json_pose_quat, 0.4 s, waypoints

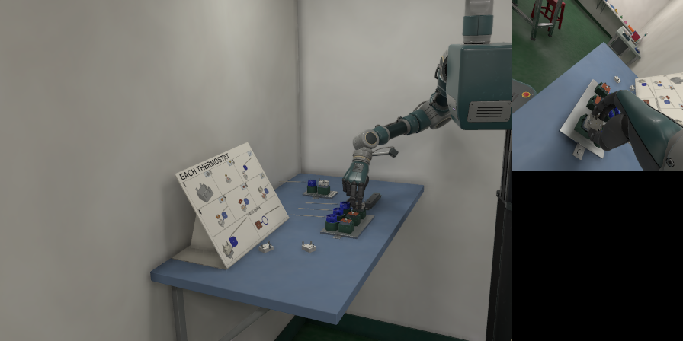R 356 -160 57, 6 2 -100, 26 97 4, 20, tips 14 29 124, 24 65 124, 6 64 124, -10 43 56, -22 42 51. Base. Camera 364 1502 642, 19 -94 -27, -98 -19 -5
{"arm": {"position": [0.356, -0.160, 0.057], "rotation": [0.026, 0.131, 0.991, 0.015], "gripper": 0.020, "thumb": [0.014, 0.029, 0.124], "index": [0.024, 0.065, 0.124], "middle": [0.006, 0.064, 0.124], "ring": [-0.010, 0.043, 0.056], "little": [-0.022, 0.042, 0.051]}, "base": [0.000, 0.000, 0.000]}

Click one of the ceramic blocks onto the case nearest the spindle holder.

{"arm": {"position": [0.356, -0.160, 0.045], "rotation": [0.024, 0.131, 0.991, 0.014], "gripper": 0.005, "thumb": [0.017, 0.061, 0.111], "index": [0.021, 0.051, 0.120], "middle": [0.005, 0.049, 0.118]}}
